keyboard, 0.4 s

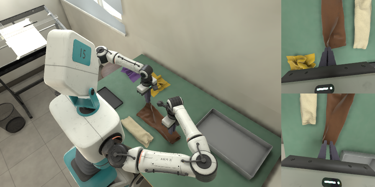R 109 932 506, 0 100 1, 73 0 68, 13. L -22 943 743, 0 100 0, -73 -1 -68, 3. Base. Camera 1025, -6 76 65, 100 7 0

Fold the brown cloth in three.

L> d13 f12 w20 z2
